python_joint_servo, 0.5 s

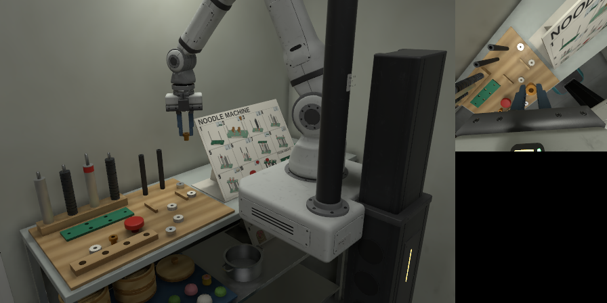R joints -18 17 123 0 40 56, 464 130 249, 1 0 -100, -62 -79 -1, 21. Torso joints 589. Base. Camera -465 773 594, 70 -62 -35, -67 -74 -3
arm.servo_j([-0.312, 0.298, 2.138, 0.002, 0.697, 0.977])
arm.gripper.move(0.021)
torso.move(0.589)
base.move(0.000, 0.000, 0.000)

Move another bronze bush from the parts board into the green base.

arm.servo_j([0.046, 0.214, 2.147, -0.006, 0.775, 0.626])
arm.gripper.move(0.000)
base.move(0.000, 0.000, -0.001)
